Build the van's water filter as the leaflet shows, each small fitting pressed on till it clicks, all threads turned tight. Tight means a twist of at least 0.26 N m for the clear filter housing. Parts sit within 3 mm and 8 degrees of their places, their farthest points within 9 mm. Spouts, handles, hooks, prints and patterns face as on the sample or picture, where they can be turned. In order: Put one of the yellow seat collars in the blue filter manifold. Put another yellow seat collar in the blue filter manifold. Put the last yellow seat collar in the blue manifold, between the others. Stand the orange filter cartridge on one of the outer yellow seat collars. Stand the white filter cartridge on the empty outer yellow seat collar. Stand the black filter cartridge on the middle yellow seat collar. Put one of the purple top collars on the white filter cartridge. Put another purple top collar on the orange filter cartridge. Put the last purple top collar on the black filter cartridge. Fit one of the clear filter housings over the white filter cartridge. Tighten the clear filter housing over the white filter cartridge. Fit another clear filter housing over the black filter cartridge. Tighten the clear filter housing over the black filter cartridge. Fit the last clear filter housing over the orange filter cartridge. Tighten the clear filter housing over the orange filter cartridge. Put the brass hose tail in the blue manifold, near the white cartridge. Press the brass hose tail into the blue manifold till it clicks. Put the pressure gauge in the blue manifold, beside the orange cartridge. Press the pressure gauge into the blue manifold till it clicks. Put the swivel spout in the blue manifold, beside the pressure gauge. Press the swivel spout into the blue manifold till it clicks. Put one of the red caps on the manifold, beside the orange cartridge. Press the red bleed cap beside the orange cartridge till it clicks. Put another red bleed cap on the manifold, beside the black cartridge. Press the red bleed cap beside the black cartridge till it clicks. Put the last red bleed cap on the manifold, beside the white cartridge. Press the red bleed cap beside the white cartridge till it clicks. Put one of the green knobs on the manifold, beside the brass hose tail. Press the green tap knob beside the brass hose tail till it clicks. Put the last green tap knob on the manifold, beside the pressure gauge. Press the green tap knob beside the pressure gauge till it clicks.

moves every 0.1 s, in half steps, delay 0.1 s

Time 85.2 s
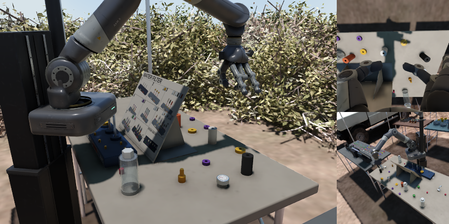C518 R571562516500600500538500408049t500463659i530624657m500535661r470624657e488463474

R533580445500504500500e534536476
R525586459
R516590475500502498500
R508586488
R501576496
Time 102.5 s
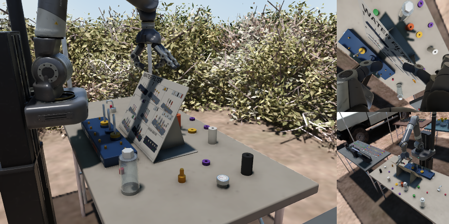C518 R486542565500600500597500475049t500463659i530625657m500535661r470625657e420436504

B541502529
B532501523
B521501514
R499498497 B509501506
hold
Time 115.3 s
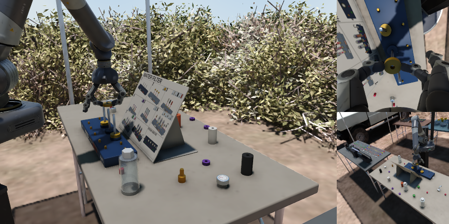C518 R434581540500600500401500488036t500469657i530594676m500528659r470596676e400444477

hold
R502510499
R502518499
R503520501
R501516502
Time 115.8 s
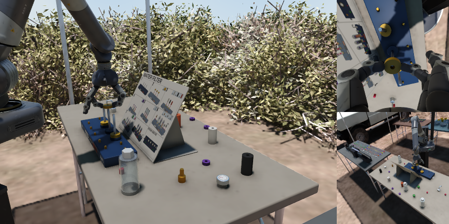C518 R434584540500600500401500488036t500469657i530594676m500528659r470596676e402445478

R500518500
R499524498
R500534500
R500544500
R500552500
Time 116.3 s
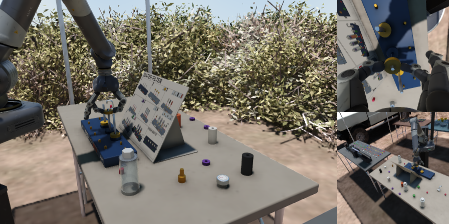C518 R434592540500600500401499488036t500469657i530594676m500528659r470596676e407448481

R500556500
R500552500
R500546500
R500538500
R500530500
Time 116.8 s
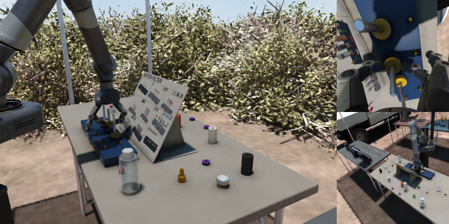C518 R434606540499600500401499488036t500469657i530594676m500528659r470596676e415455488

R500522500
R500516500
R499508498
R499502498
hold
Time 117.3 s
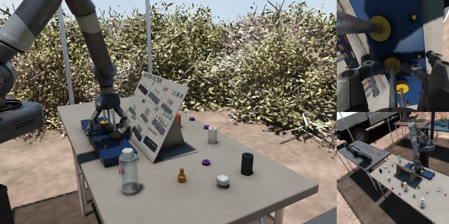C518 R434610540499600500401499488036t500469657i530594676m500528659r470596676e417457490

hold
R500502500t500503499m500494498r500499500
Rt500499500m500499500r500501500
R500502500t500498500m500501500r500501500
Rt500497500m500503500r500499500
Rt500497500m500504500r500499500
Rt500497500
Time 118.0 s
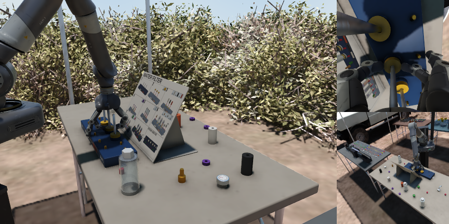C518 R434610540499600500401499488042t500466657i530594676m500531660r470596676e417457490

Rt500498500
Rt500499500
R500498500t500499500
R500488500
R501474502
R503450501499502498500i500511494m500501500r500511495
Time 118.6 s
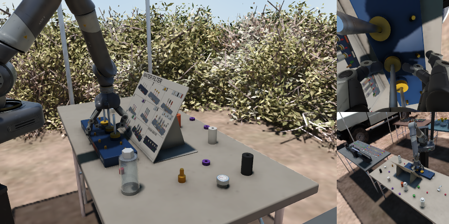C518 R434607540499600500401499488046t500464657i530594676m500533660r470596676e416455489

R505428502499506498500t500499501i500520489r500517491
R506414504500510500500m500502501r500520487
R512408505500514500500i500514491r500515489
R521412510498522501500i500512491r500512491
R528422515498530501500i500510492r500507494
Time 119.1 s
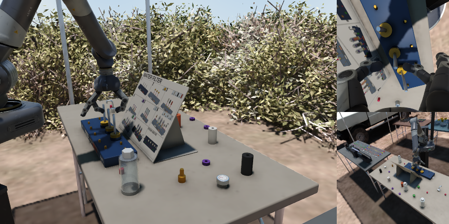C518 R437584541501600499400501500048t500463658i530618663m500535661r470620661e403446480

R537436520498540501500r500504496
R544446521498546501500i500503497
R545452522496550502500r500504496
R545456522496552502500i500501499r500503497
R546456524498552501500e518510509
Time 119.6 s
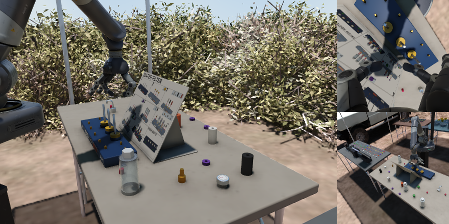C518 R448569547499600498410500543049t500463658i530624657m500535661r470620661e402445481

R545456522498550501500
R548454521498550501500r500503497
R545454522498550501500
R545454522498550501500r500503497
R546456521498550501500r500506494
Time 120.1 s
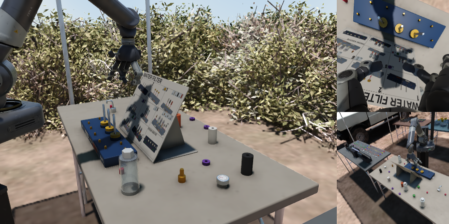C518 R461556553496600497441500581049t500463658i530625657m500535661r470618663e406448484

R545456522499550503500
R545456522499550503500
R546462521499552503500
R548470521499552503500
R547482523499552503500
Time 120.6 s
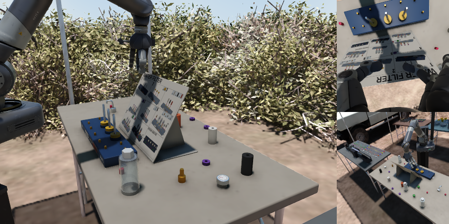C518 R473545559492600499487500599049t500463658i530625657m500535661r470619662e412454490

R547490523501554502500
R549496522501556502500
R549498522501556502500
R550500524501556502500
R548500525501556502500
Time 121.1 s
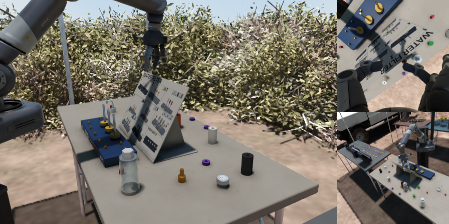C518 R487543566490599504540501591049t500463658i530625657m500535661r470619662e420463498

R549500522503554501500
R549502522503554501500
R549506522503556501500
R548510525503556501500
R547518523502554499500
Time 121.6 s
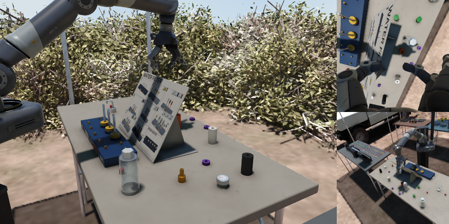C518 R501544572492599510582501557049t500463658i530625657m500535661r470619662e428475505

R545530522502550499500
R538546519504544498500
R535562516504538500500
R526580512502528499500
R519594506502520499500
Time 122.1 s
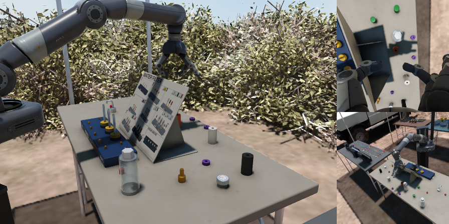C518 R511559577497599513598501521049t500463658i530625657m500535661r470619662e433486510

R510602506502512499500r500503497
R505604502502508499500e515524499
R504606503501506497500r500506495e517526498
R505606502501504497500e516534501
R503594501502502499500r500508493e514536506
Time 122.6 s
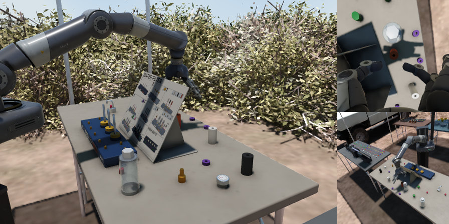C518 R513588578498599514599500512049t500463658i530625657m500535661r470622660e438495511

R501580502502502499500r500503497e512532505
R501556502502502499500
R500534500500502500500
R500514500
hold
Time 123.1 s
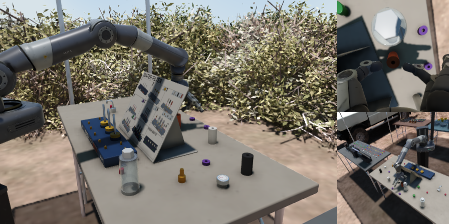C518 R514602579498599514599501510049t500463658i530625657m500535661r470624657e440502513

R500500500
hold
R500502500
R500510500
R502518499
R502526499
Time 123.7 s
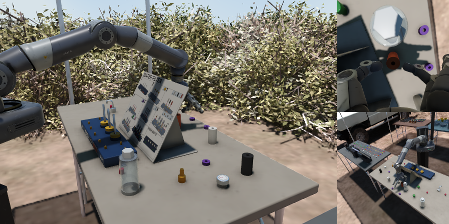C518 R514604579498599514599500510049t500463658i530625657m500535661r470624657e440503513

R500530500
R500530500
R500524500
R500518500
R500514500
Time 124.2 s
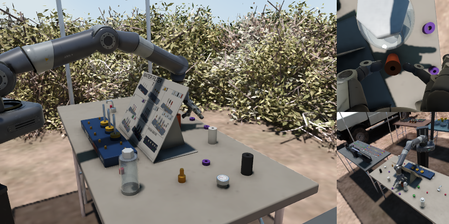C518 R514611579498599514599500511049t500463658i530625657m500535661r470624657e441507513

R500508500
hold
hold
Rt500504499m500496499
Rt500512499m500488499
hold
